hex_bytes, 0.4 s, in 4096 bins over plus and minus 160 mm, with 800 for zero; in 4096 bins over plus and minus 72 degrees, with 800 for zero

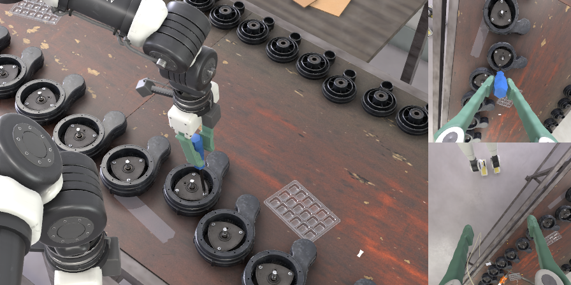R -129 836 416, 0 100 0, -12 0 99, 124. L 6 1046 857, 9 99 8, 50 -12 86, 23. Camera 1241, 2 77 64, 100 -3 0

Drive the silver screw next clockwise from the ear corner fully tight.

8008008008008008000008117DE8017FA7FECE5FFF
